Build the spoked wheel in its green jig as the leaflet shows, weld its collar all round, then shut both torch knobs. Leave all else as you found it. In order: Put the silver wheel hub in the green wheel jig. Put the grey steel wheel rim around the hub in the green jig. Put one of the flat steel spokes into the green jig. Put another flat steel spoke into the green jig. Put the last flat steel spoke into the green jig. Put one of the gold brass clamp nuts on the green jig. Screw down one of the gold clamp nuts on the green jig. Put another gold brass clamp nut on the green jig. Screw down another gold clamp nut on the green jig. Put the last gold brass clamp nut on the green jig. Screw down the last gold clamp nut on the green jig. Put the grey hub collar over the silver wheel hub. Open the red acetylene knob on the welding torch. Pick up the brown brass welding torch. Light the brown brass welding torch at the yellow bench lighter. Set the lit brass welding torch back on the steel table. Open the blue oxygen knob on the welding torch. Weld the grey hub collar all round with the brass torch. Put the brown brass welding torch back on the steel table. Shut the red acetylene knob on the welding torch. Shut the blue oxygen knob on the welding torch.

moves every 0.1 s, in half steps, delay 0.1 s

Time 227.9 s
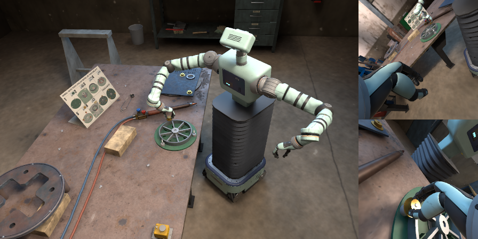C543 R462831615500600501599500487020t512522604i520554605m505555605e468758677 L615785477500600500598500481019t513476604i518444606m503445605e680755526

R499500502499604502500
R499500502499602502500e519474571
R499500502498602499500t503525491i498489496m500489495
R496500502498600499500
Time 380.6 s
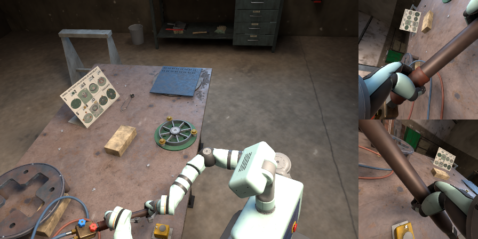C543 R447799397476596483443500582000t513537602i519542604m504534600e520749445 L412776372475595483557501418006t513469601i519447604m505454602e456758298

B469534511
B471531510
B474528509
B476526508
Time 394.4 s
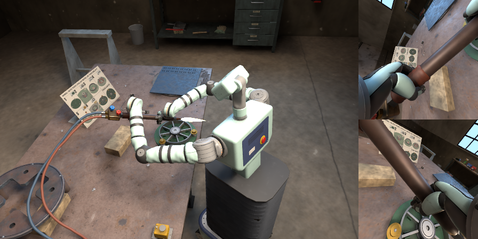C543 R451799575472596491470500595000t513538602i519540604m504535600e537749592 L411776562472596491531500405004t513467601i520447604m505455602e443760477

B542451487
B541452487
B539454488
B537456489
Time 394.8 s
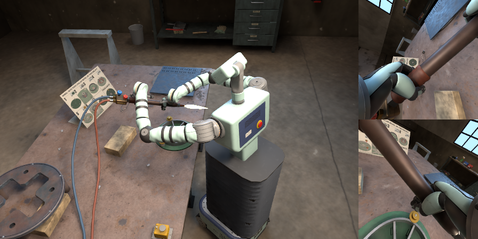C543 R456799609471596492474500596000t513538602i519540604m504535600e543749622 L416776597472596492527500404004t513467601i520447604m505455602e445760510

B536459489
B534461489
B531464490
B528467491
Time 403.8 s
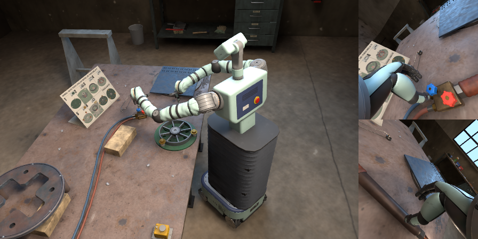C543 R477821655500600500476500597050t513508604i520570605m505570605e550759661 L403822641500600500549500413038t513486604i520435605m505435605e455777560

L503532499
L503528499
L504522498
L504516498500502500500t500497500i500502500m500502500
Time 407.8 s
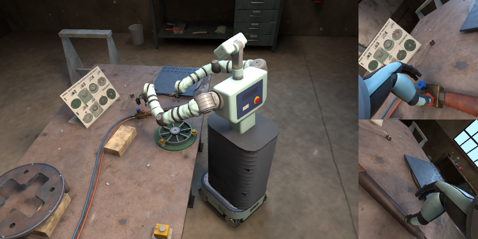C543 R477820654500600500476500597050t513508604i520570605m505570605e550759661 L414819642500600500582500443058t512496604i520425605m505425605e459785559

L530496501498536499500
L530496501499534497500
L529496503501534498500
L529496503500534500500
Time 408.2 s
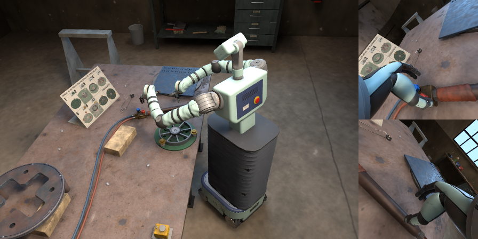C543 R477821655500600500476500597050t513508604i520570605m505570605e550759661 L420819642500600500564500423062t512498604i520424605m505424605e458785555

L529496500500534500500
L529496500500536500500
L529496503501536498500
L529498503501534498500
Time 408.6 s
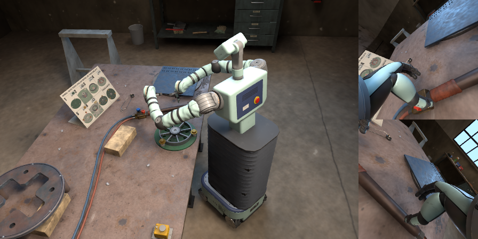C543 R477820654500600500476500597050t513508604i520570605m505570605e550759661 L426819643500600500540500408062t512498604i520424605m505424605e458785552

L529502503500532500500
L528506502500528500500
L521512502500516500500
L513514499
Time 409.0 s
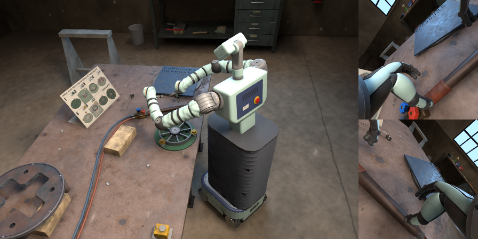C543 R477820655500600500476500597050t513508604i520570605m505570605e550759661 L431821643500600500522500402062t512498604i520424605m505423605e458786551

L507508497
L504500501
hold
L503496499
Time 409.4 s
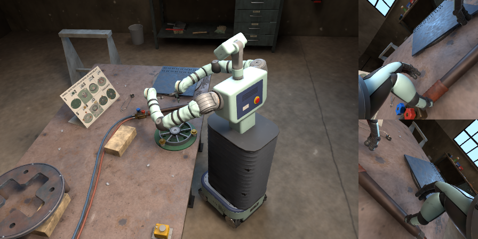C543 R477820654500600500476500597050t513508604i520570605m505570605e550759661 L432822643500600500522500402062t512498604i520424605m505423605e459787551

R504500498t500498500i500502500m500502500 L503500499t500496500i500504500m500503500
R506520495500502500500 L506520499t501495500i500503500m500502500
R510544492500504500500i500502500m500502500 L507540500t501486500i499507500m500506499
R507556493500504500500 L504550501500502500500t500497500i500502500m500501500
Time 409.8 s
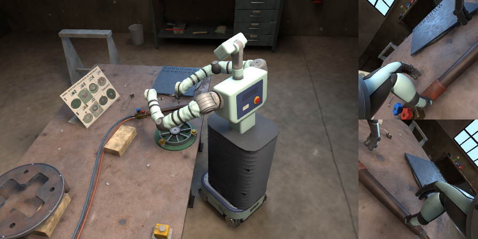C543 R478826654500600500478500597053t513506604i520572605m505572605e550762659 L432828643500600500521500402054t513493604i520427605m505426605e460789551

R505558496500504500500 L503552499t500501500m500501500
R503552499 L503546499500500500500i500498500
R503544499e497522479 L503538499
R504536498e498516482 L504530498
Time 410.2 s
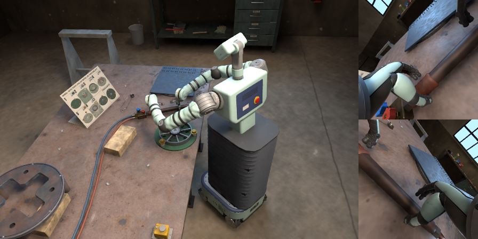C543 R478839653501600500479500598054t513506604i520572605m505572605e550769654 L432839644500600500521500402053t513493604i520428605m505427605e463793553

R504526501t500503500i500497500m500497500 L502524497t500497500i500504500m500503500
R503512499t500509500i500492500m500492500 Lt500491500i500509500m500508500
R503500499t500512500i500488500m500488500 Lt500488500i500513500m500512500
Rt500512500i500488500m500488500 Lt500488500i500512500m500512500
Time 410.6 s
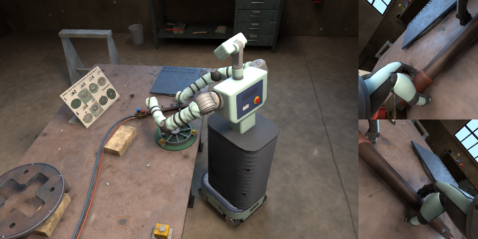C543 R478842653500600500479500598041t513512605i520566605m505566605e550771653 L432842643500600500521500402040t513487604i520435605m505433605e464794553

R503498499t500511500i500488500m500488500 L503498499t500490500i500512500m500512500
Rt500510500i500490500m500490500 Lt500490500i500503500m500511500
R504496501t500509500i500495500m500495500 L503496499t500497499i500503499m500502499
R504498501t500500499i500499500m500499500 L503498499t501484495i499508498m500506497
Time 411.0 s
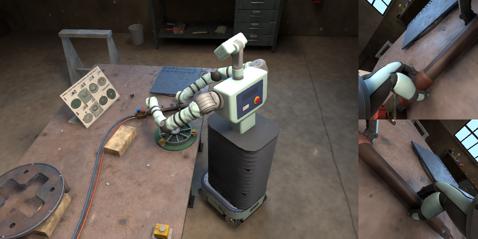C543 R478842653500600500479500598022t513521605i520555606m505555606e550771653 L432842643500600500521500402028t513481605i520440606m505441606e464794553

Rt501512496i499494498m500495497 L503500499t503472489i498514496m499512494
Rt502524491i498487495m499488494 Lt503469487i498515495m499514494
R503496499t503532486i498483493m499484492 L503496499t503469487i498518494m499516493
R507494500t503529488m499485493 L498494499t503470488
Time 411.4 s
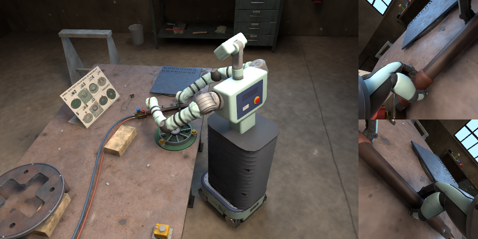C543 R478843653500600500479500598000t514535600i520550603m505546601e550771653 L432843643500600500521500402018t513474603i520443604m505443604e464794553

R512490501i498484494m500489495 L495492497t503473489i498518495m500516494
R512490501t501511496m500496500 L493490496i497517495m500514495
R514492500t499510496i497485495m500496500 L491490496
R513494502t499511496 L491490496
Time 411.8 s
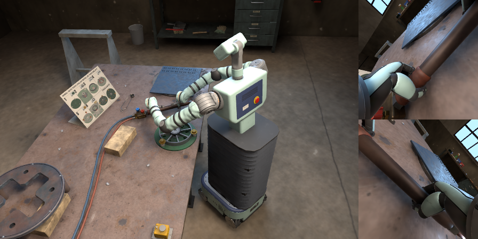C543 R480842654500600500479500598000t515539599i521546602m505540600e551771655 L431843643500600500520500402011t515471602i519447604m506449603e464793553

R511494502t499514494i496487496m500495499
R504494501t500515493 L498490499
R498494499t500516492i495487495m499496498 L503490499
R495492497t500517492i497485494m499496498 L510490500
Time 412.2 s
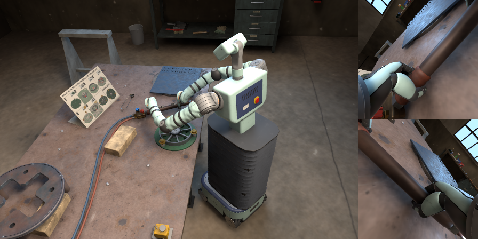C543 R480842654501600500479500598000t514538600i519545604m505537600e551771655 L431843643500600500521500402010t514471602i519447604m506450603e464793553

R492492497501500503500 L513490502
R492494497 L517490504
R493494496i500484493 L518490505t502478491m499507496
R498492496 L512490503
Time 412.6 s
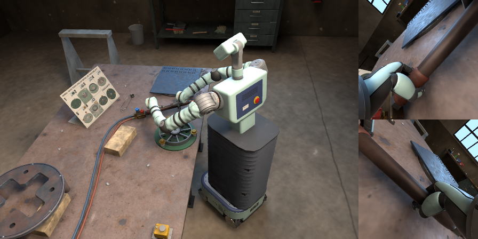C543 R478842653500600500480500598000t512538600i517544604m504536599e550771653 L432843643500600499521499402008t510470601i518448604m505451603e464794553

R506492499 L506490502
R506492499
hold
L504490501
Rt501516492
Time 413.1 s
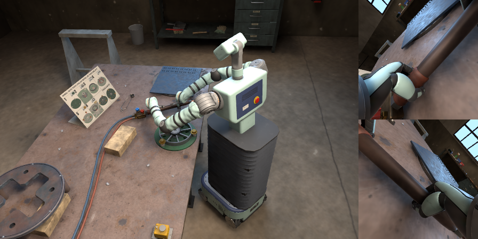C543 R478842653500600500480500598000t513538600i517544604m504536599e550771653 L432843643500600499521499402008t511470602i518447604m505451603e464794553

R503490499 L504488501
R503482499 L506478502
R504470498 L506466502
R504458498 L504454501
R504448498 L504440501
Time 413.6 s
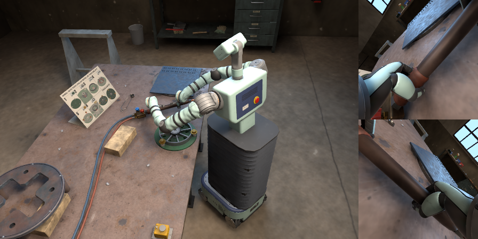C543 R478839653500600500480500598000t513538600i517544604m504536599e550768656 L432840643501600499521499402008t511470602i518447604m505451603e463792552

R504440498t500516493i498484492 L504418501
R504436498499498504500e499464519 L505408503499502504500
R504438498499498509500 L505400503500502510500
R502444497497500512500i497486493 L505396503498500513500
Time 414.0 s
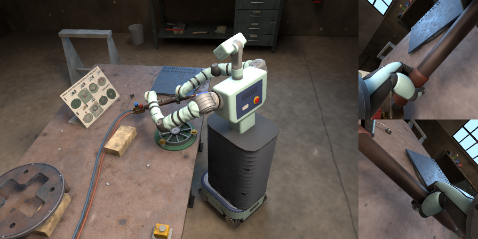C543 R478826654497600500479499598000t513538601i520542604m504536599e551761661 L432825643498600499521499402008t511470602i518448604m505451603e459786550

R501448496497500512500 L505392503497500515500
R499446497497498512500 L507392504497502515500t505478490m500506497
R499446497498498513500 L507392504497502515500
R499448494497498515500i498484492 L508390506497500515500t504477489i499512496m500507496
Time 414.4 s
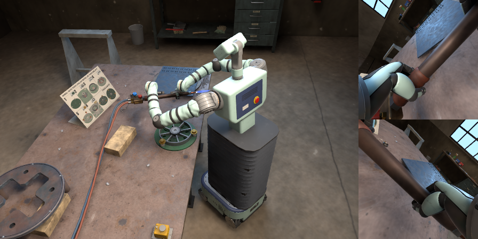C543 R477815653487599498480500598000t512538601i517543604m504536599e553756666 L431806643488599497521499402008t512471602i518448604m505452602e454777551

R499448494495498514500 L511392505497500515500
R497450493497500512500 L511394505498502513500
R496456495498500511500 L511406505499502512500
R497462493499498509500t500515493i497486493 L512418508500500510500
